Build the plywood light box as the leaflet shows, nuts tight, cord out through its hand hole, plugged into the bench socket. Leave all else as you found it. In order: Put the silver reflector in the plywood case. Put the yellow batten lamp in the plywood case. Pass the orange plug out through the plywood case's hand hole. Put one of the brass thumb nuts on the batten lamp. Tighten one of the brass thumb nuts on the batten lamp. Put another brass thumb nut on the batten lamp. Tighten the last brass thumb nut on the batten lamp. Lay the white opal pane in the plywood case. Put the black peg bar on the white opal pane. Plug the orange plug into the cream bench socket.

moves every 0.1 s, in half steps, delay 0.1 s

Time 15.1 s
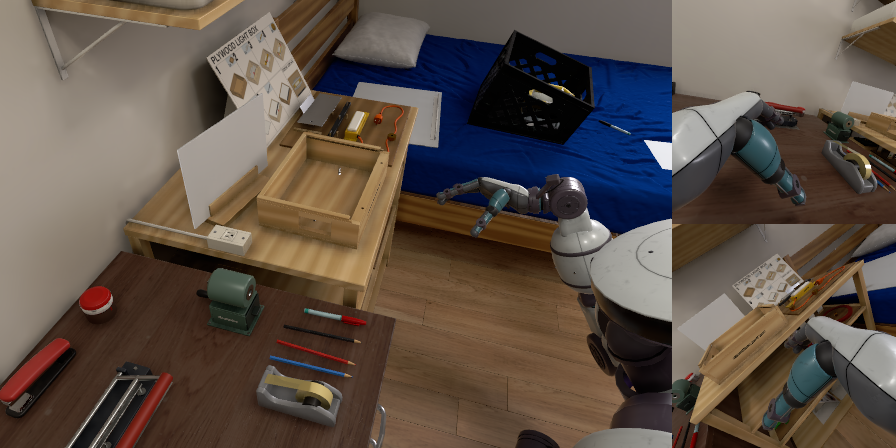C542 R583686467418543462458500591119t521486652i530630654m506630655e693755418 L484688295493557582592535484119t521513652i530370654m506370654e584752219

hold
R500498500 L500498500
R500490500e516484504 L500490500e506482485
R500480500e528468503 L500480500e509466473
R503472499e529460501 L503472499e512456472
R503468499e524456501 L503468499e512452477
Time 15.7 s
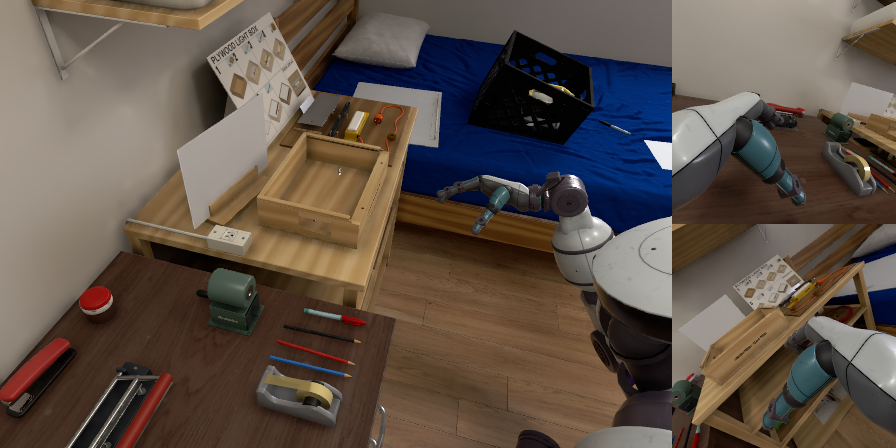C542 R583683467418543462458500591119t521486652i530630654m506630655e697749419 L484685295493557582592535484119t521513652i530370654m506370654e585746214

R500460500e523448503 L500460500e509446478
R500452500e522444505 L500452500e506442479
R500446500e520442508 L500446500502500501500e503438477
R500448500e518444509 L500446500e501440480
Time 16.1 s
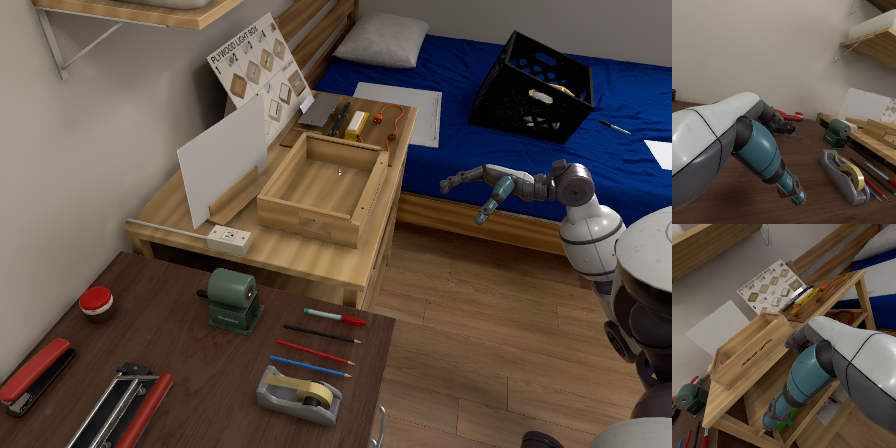C542 R583673467418543462458500591119t521486652i530630654m506630655e702737420 L484676295493557582592535484119t521513652i530370654m506370654e586733209

R500452500502500501500e513448505 L500452500e501446485
R500456500e511452501 L500458500e502450487
R500458500e510454503 L500458500e501452489
R500462500e508456502 L500462500e502454492
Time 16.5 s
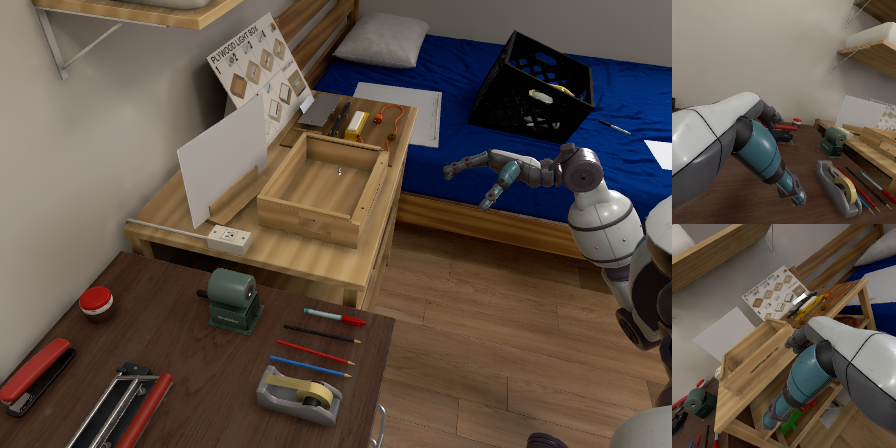C542 R583663467418543463458499591119t521486652i530630654m506630655e705726422 L484665295492557582592535484119t521513652i530370654m506370654e586722206

R500460500e507456504 L500460500e502456492
R500460500e505456503 L500460500e502456492
R500460500e506458501 L500460500e501456494
R500460500e507456504 L500460500e499456493
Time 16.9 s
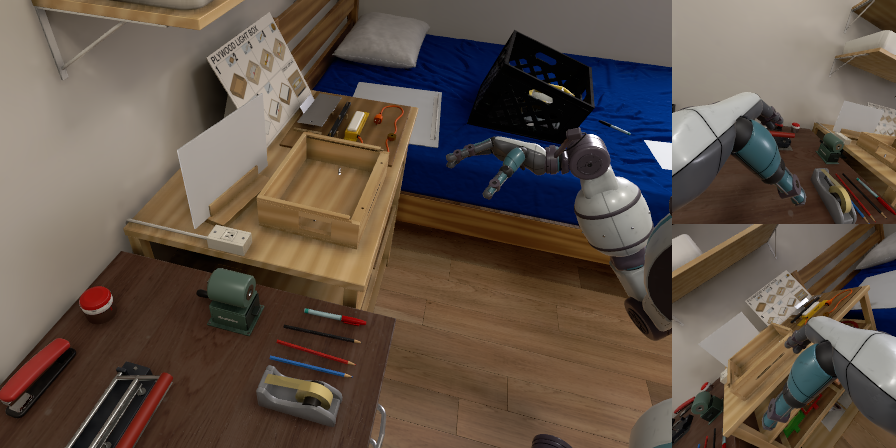C542 R583654467418543463458499591119t521486652i530630654m506630655e706717422 L484657295492557582592535484119t521513652i530370654m506370654e586712205

R500458500e506456505 L500458500e497456492
R500460500e505458503 L500460500e499456493
R499462502e504460502 L500462500e501456494
R499458502e504458505 L498460499e499456493
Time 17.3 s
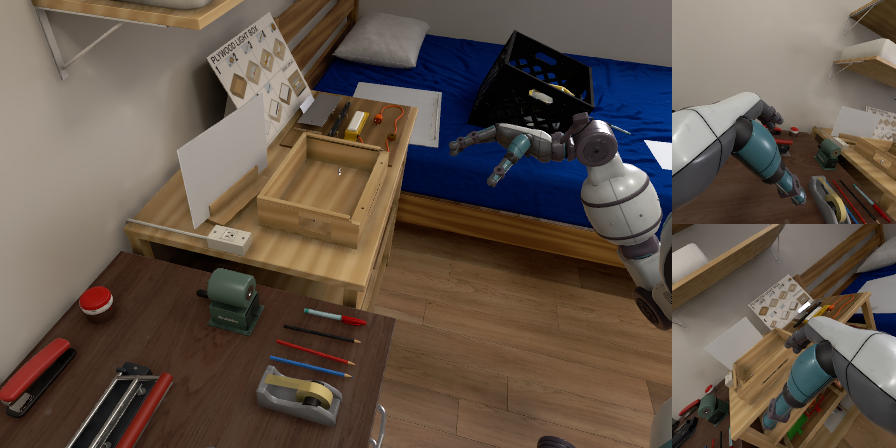C542 R583646467418543463458499591119t521486652i530630654m506630655e707707423 L484648295492556582592535484119t521513652i530370654m506370654e586703203

R500458500e504456505 L498458499e499456493
R500458500e504456505 L500456500e497454492
R500460500e505458503 L500458500e499456493
R500456500e504458505 L500458500e498456495
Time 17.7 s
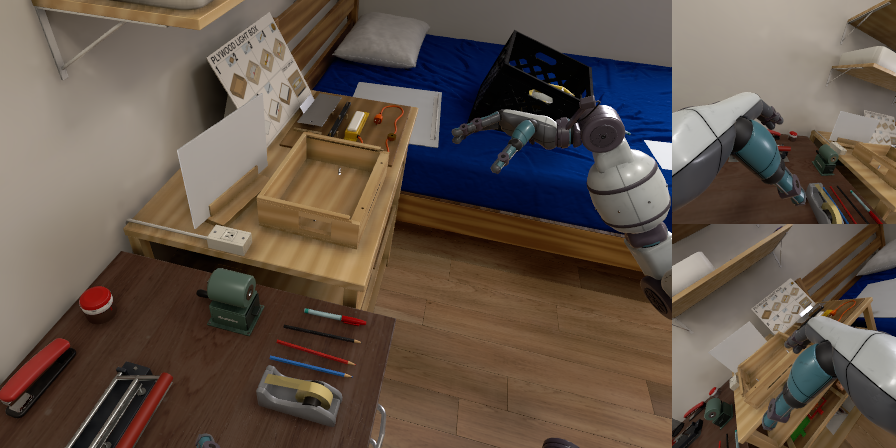C542 R583637467418543463458499591119t521486652i530630654m506630655e708698424 L484639295492557582592535484119t521513652i530370654m506370654e585693201

R500456500e503456504 L500458500e498456495
R500458500e503456504 L500456500e498454495
R500460500e504456502 L500458500e498456495
R500456500e504456505 L500456500e499454493
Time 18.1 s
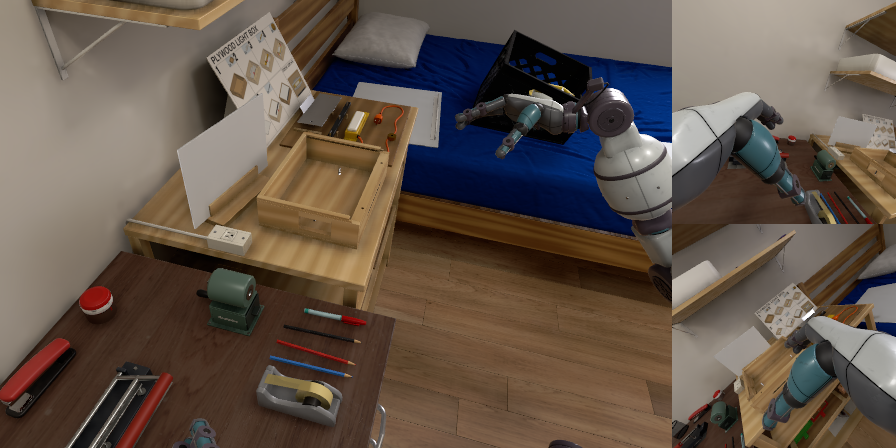C542 R583627467418543463458499591119t521486652i530630654m506630655e709689425 L484630295492557582592535484119t521513652i530370654m506370654e585684200

R500454500e503456504 L500456500e499454493
R500456500e504456502 L500458500e500454496
R500460500e504456500 L500458500e503454495
R500458500e504454500 L500458500e501452494
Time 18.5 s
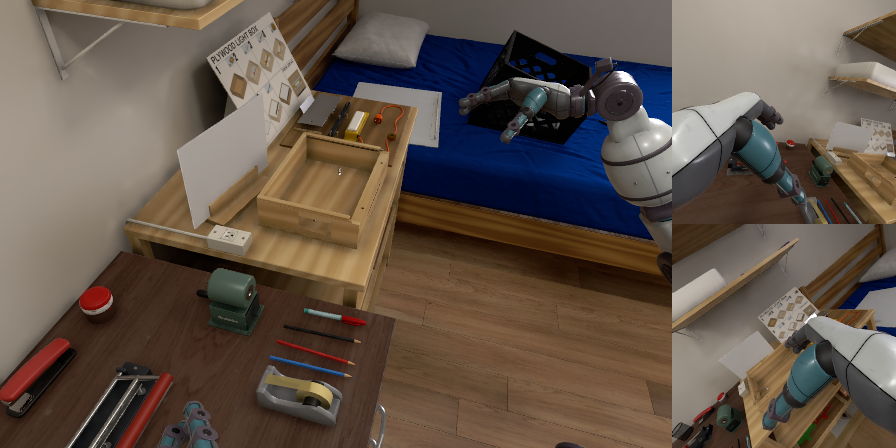C542 R583618467418543463458499591119t521486652i530630654m506630655e709679426 L484621295492556582592535485119t521513652i530370654m506370654e585674199

R500458500e505454498 L500460500e503452495
R500464500e508456493 L500466500e507454495
R500474500e508460488 L500472500e513458497
R500482500e509470491 L500480500e509466496
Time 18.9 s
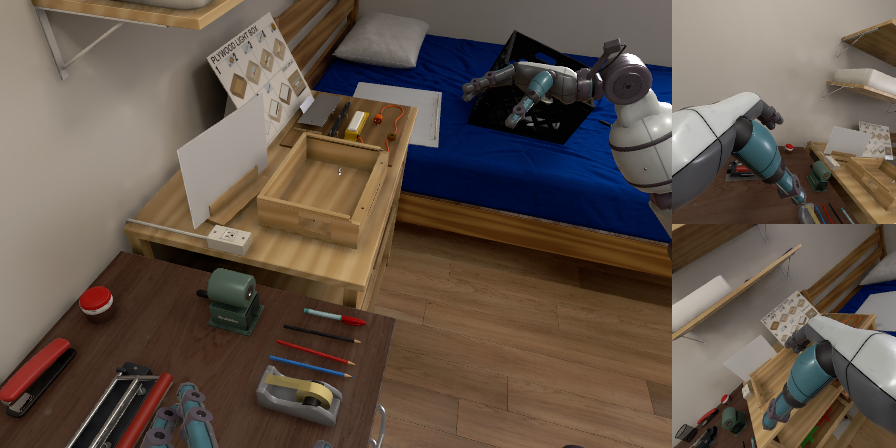C542 R583610467418543463458499591119t521486652i530630654m506630655e711670424 L484613296492557582592535484119t521513652i530370654m506370654e586664198

R500492500498500499500e510480498 L500492500498500499500e505476491
Re507490504 L500500500e502488492
R500498500 L500498500e500496496
hold
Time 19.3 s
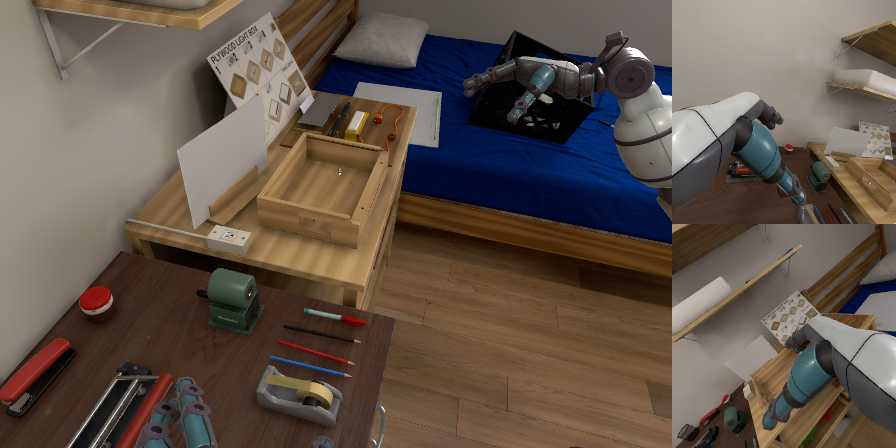C542 R583609467418543462458500591119t521486652i530630654m506630655e712667424 L484611295493557582593534484119t521513652i530370654m506370654e587661196

hold
hold
B500499500
B501496501
B502494501
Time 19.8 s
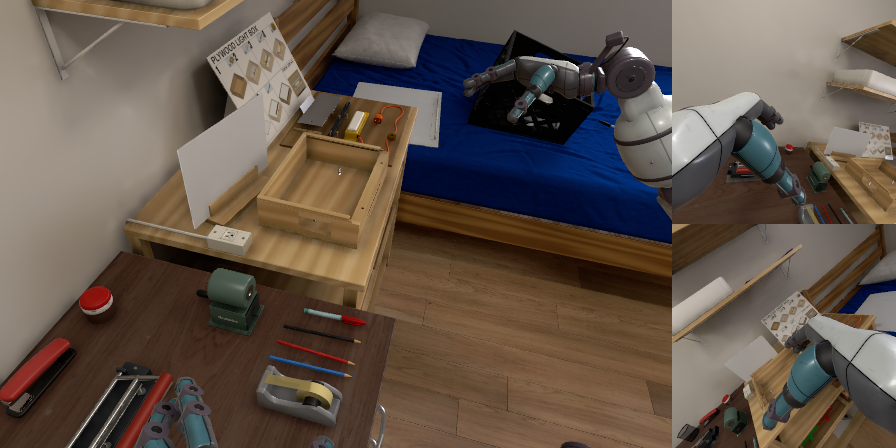C542 R583609467418543462458500591119t521486652i530630654m506630655e712667425 L484611296493557582593535484119t521513652i530370654m506370654e588661197

B503491502
B504489502
B505487503
B506485503
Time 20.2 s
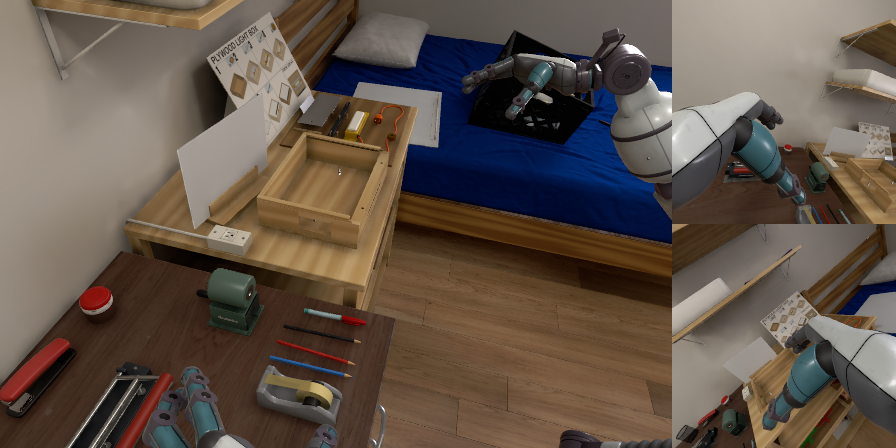C542 R583609472418543462457500591119t521486652i530630654m506630655e712667430 L485611299492557582593535485119t521513652i530370654m506370654e589661201

B506482504
B507480504
B507478505
B508476505
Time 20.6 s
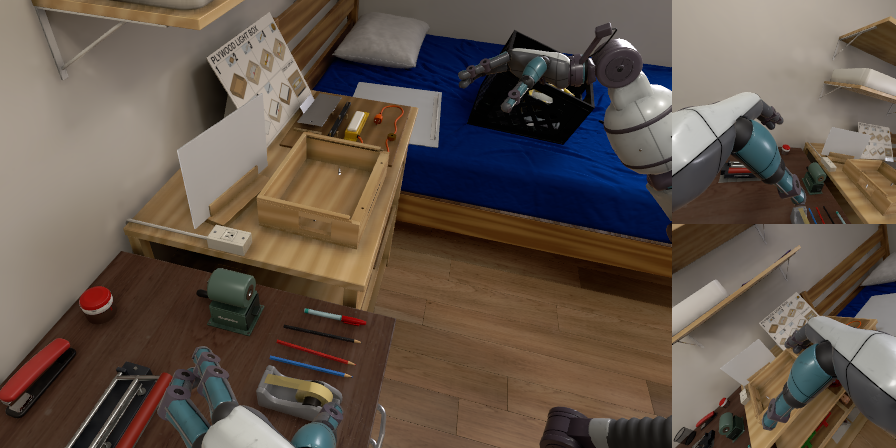C542 R583609480419543461456500590119t521486652i530630654m506630655e712667439 L487611306491557582593535486119t521513652i530370654m506370654e592661209

B509474506
B510473506
B510471506
B511469507
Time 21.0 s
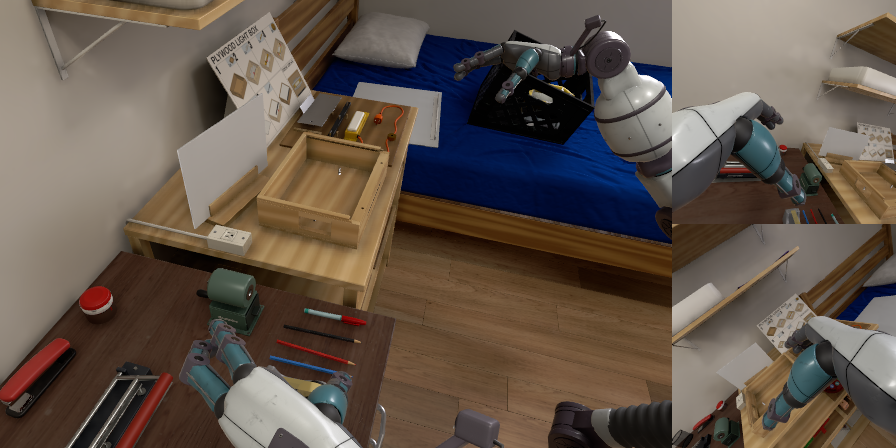C542 R582609490419543459455500589119t521486652i530630654m506630655e712667452 L489611315490557581593535488119t521513652i530370654m506370654e596661220

B511467507
B512466507
B512465507
B513464508
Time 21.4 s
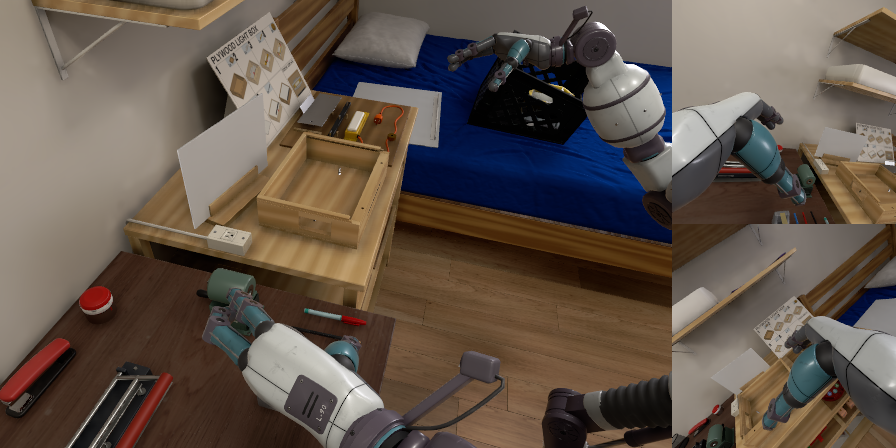C542 R581609504420543457453500588119t521486652i530630654m506630655e712667469 L492611327488557581593535490119t521513652i530370654m506370654e601661234

B513462508
B514461509
B514461509
B514461509
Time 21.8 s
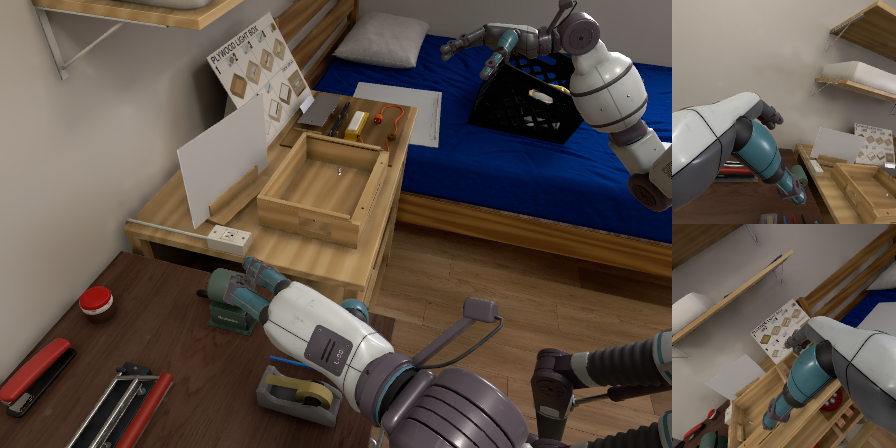C542 R579609519421543455451500587119t521486652i530630654m506630655e711667487 L494611340486557581593535492119t521513652i530370654m506370654e606661250

B514460508
B514459508
B514459509
B514459509
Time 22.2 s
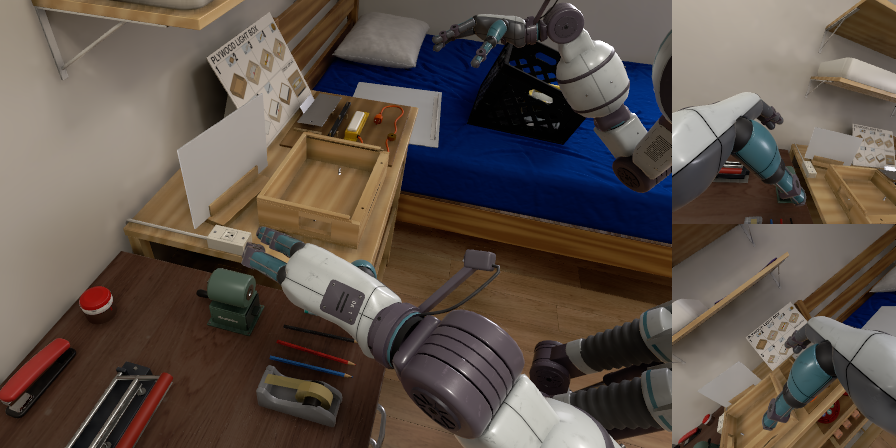C542 R577609535423543453448500586119t521486652i530630654m506630655e710667507 L497611354484557580594535494119t521513652i530370654m506370654e611661267

B514459509
B514460508
B514460509
B514460509
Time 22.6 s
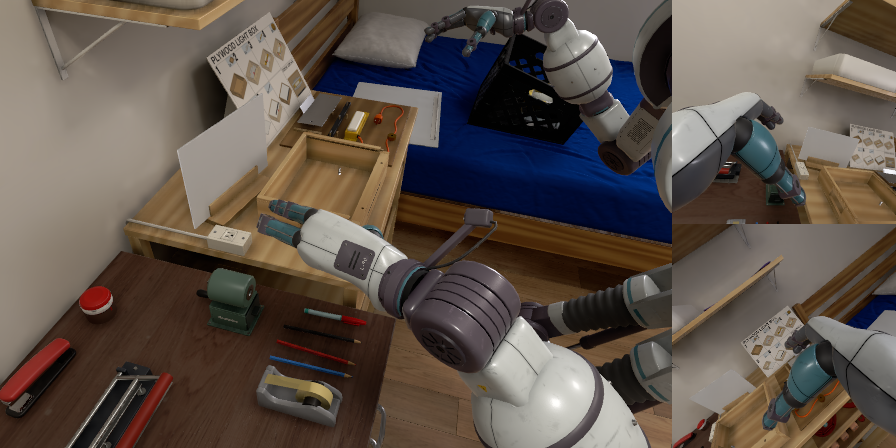C542 R574609551424543451446500584119t521486652i530630654m506630655e708667527 L499611368482557580594535497119t521513652i530370654m506370654e615661284

B514461509
B514462508
B513463508
B512464507
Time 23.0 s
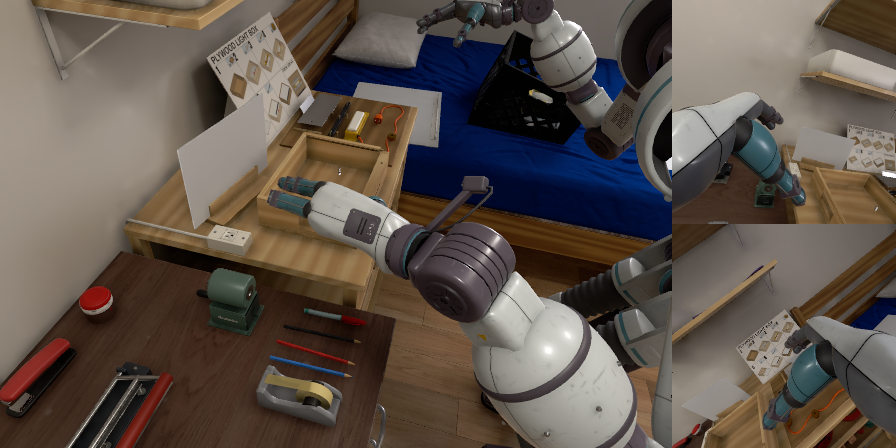C542 R571609565425543450444500583119t521486652i530630654m506630655e706667541 L501611380480557580594535499119t521513652i530370654m506370654e618661296

B512465507
B512466507
B511468507
B511470507
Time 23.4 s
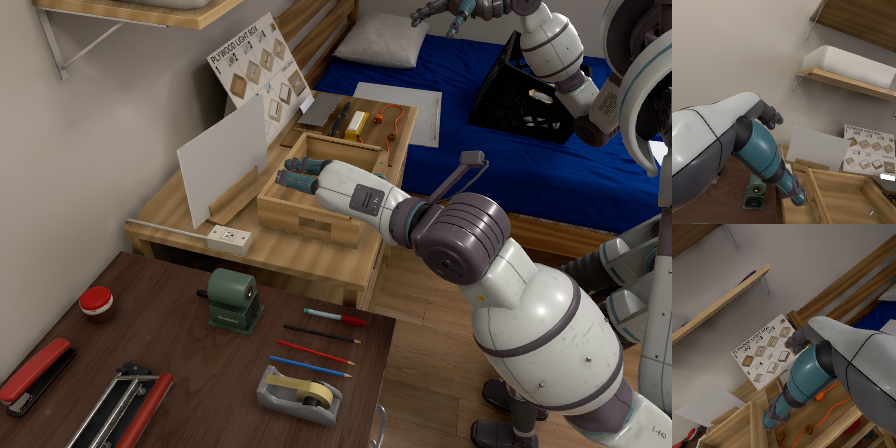C542 R568609580426543448442500582119t521486652i530630654m506630655e703667561 L502611394478557579594535501119t521513652i530370654m506370654e622661315

B510471506
B510473506
B509475505
B508476505
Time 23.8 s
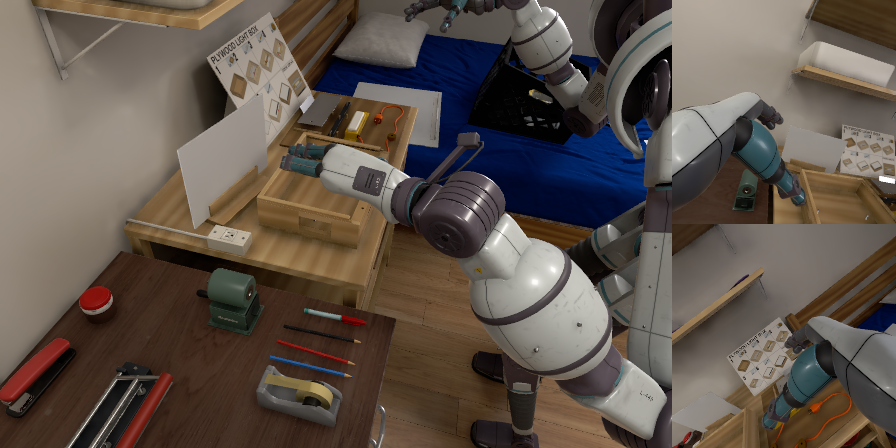C542 R566609591427543447441500581119t521486652i530630654m506630655e701667574 L503611403476557579594535503119t521513652i530370654m506370654e623661326

B507478505
B507481505
B506483504
B505485503
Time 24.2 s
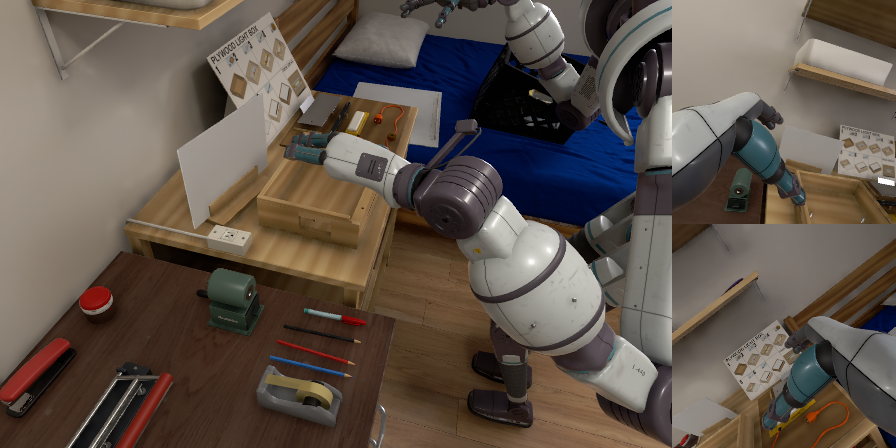C542 R564609599428543446440500580119t521486652i530630654m506630655e699667584 L503611410475557578594535504119t521513652i530370654m506370654e625661335

B504488502
B503490502
B503492502
B502494501
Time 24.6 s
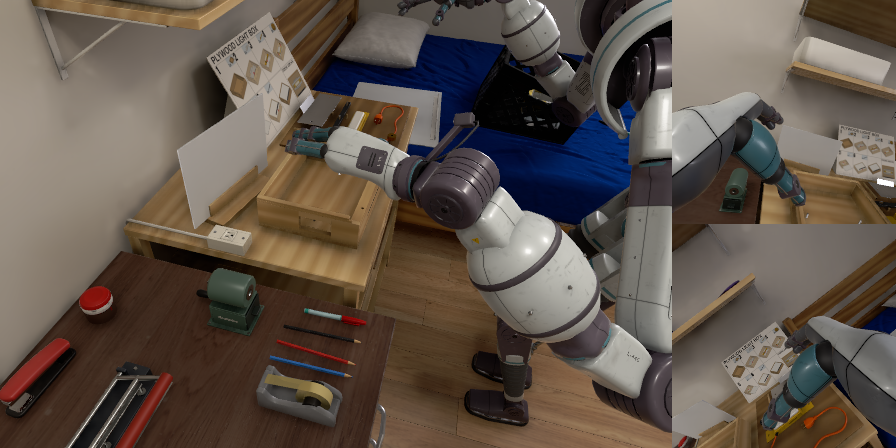C542 R563609603428543445439500579119t521486652i530630654m506630655e698667589 L503611414475557578594535505119t521513652i530370654m506370654e626661339

hold
hold
hold
hold
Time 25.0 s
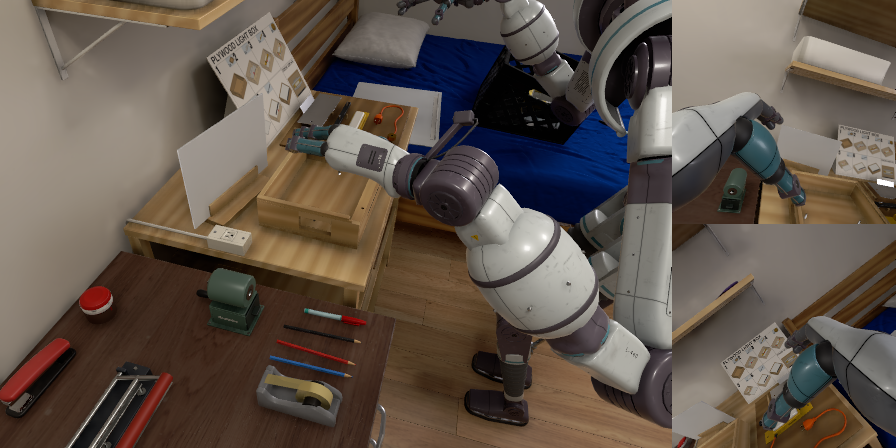C542 R563608603428543445439500579119t521486652i530630654m506630655e698667590 L503611414475557578594535505119t521513652i530370654m506370654e626661340

hold
hold
hold
hold
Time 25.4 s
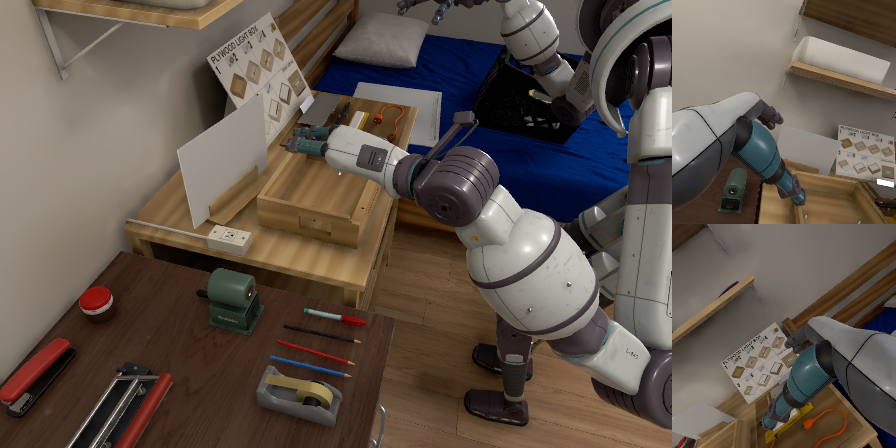C542 R563609603428543445439500579119t521486652i530630654m506630655e698667590 L503611414475557578594535505119t521513652i530370654m506370654e626661340

hold
R476512494515498497500 L486518513488504505500t500497501i500503501m500503500
R453524491528494494500 L472534528476508512500t500494501i500506501m500507500
R440528490535492493500 L464542535472510515500t500491501i500509501m500510500
R440528490535492493500 L465542534472510515500t500489500i500510500m500511500
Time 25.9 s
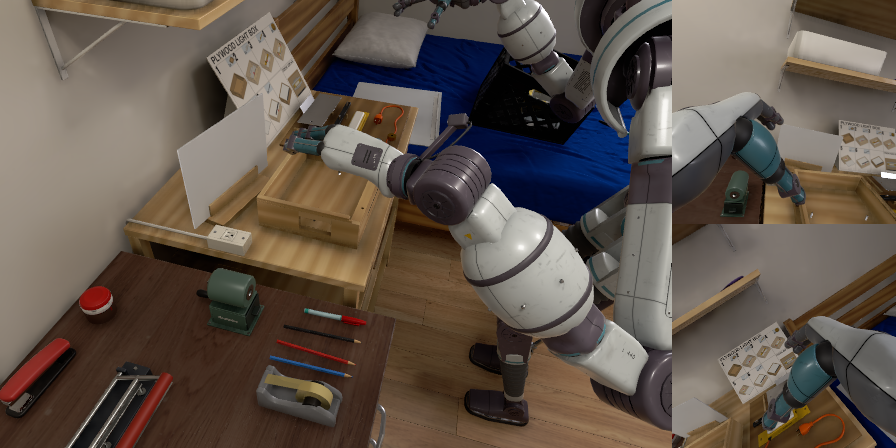C542 R557612602431552449437491577119t521486652i530630654m506630655e695664595 L500616418474564572592540497114t522509653i530375655m506375654e622658338

R444528487535494493500 L467542533471510517500t500489500i500510500m500511500
R444528487535494493500 L470542532471510517500t500489500i500510500m500511500
R444528487535494493500 L469542534472510515500t500489500i500511500m500511500
R443528489535494493500 L467542535470510514500t500489500i500511500m500511500
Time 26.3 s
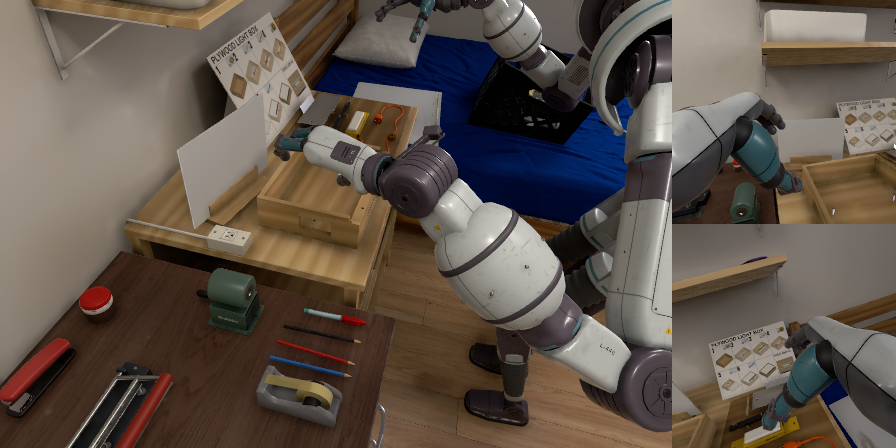C542 R544619600437567461432476569119t521486652i530630654m506630655e688659603 L493626425472575560586548480087t522496653i530388655m506388654e615654336

R442528486535492493500 L467542535472510515500t500489500i500511500m500511500
R442530486535492493500 L469542534472510515500t500489500i500510500m500511500e462492503
R444530487535494493500 L469542534472510515500t500493500i500504500m500502500
R444530487537494494500 L467542533471510517500t500502500m500501500
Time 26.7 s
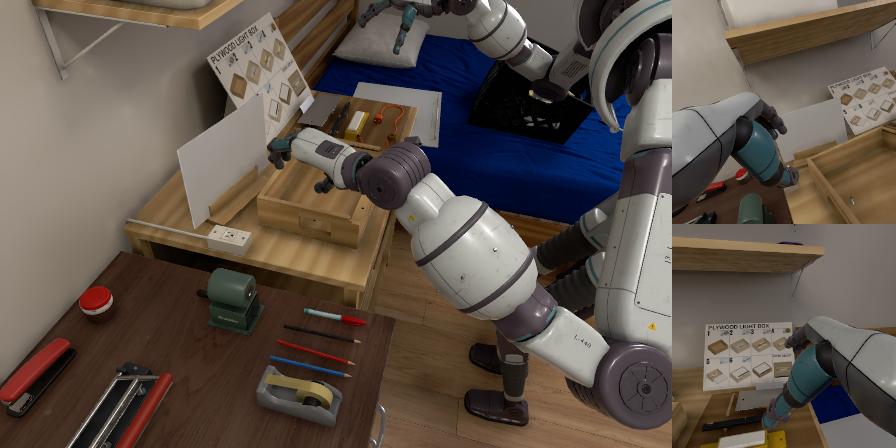C542 R534625598442578475427465559119t521486652i530630654m506630655e682655608 L487634431468582547579550465064t522484653i530400655m506400655e608652335

R442530486537492494500 L467542533471510517500t500501500i500502500m500502500
R443530484535492493500 L470542532475508514500t500498500
R443530484535492493500 L483524520485506508500t500488499i500508499m500503499
R443530484535492493500 L494508508t500499500i500501500m500501500
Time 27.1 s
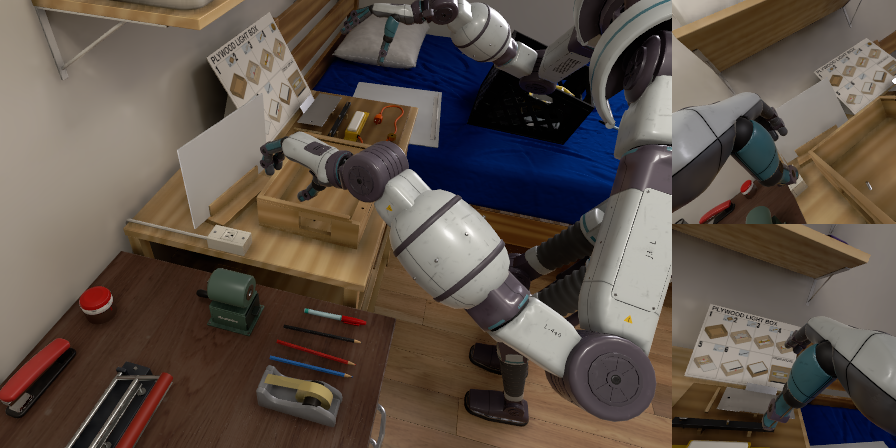C542 R521633596448585496422455542119t521486652i530630654m506630655e667652612 L479645438461587531570550448058t522482653i530404655m506404654e598651338

R443530484535492493500 L500498500t500498500i500502500m500501500
R447528484532494494500 Lt500504500i500497500
R467518490520496497500
Lt500501500
